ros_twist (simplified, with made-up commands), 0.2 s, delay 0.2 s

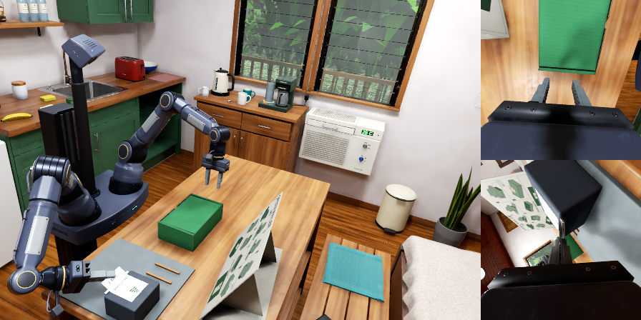R 492 -429 102, 56 77 -32, -50 0 -87, 0. L 540 139 155, 0 -14 -99, -100 1 0, 44. Base. Camera 1081 -999 899, -32 84 -44, 91 39 10

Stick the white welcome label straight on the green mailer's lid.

right_twist: {linear: {x: 0.015, y: -0.002, z: 0.097}, angular: {x: 0.00, y: 0.00, z: 0.00}}
right_gripper: {position: 0.000}
left_twist: {linear: {x: 0.000, y: 0.000, z: 0.000}, angular: {x: 0.00, y: 0.00, z: 0.00}}
left_gripper: {position: 0.044}
cmd_vel: {linear: {x: 0.000, y: 0.000}, angular: {z: 0.00}}
